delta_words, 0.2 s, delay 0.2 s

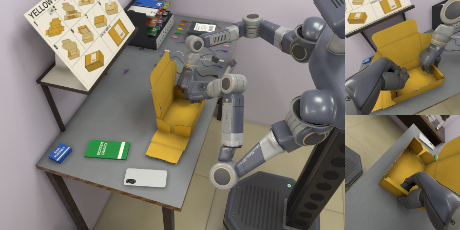R 64 971 1048, 3 99 15, -32 15 -94, 4, tips 16 39 124, 23 59 124, 6 58 122, -10 43 54, -22 41 51. L 84 840 891, -1 94 35, 93 13 -33, 0, tips 35 -65 102, 20 -42 63, 5 -40 64, -10 -37 59, -22 -38 55. Base. Camera 1005, -1 73 69, 100 2 0

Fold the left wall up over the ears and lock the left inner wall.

R right 1 down 8 away 2 tipright 1 close 4t503529486i499491497m500493497r499500503l501500501 L left 56 up 49 near 48 cw 5 tipright 6t500500500i500500500m500500500r500500500l500500501
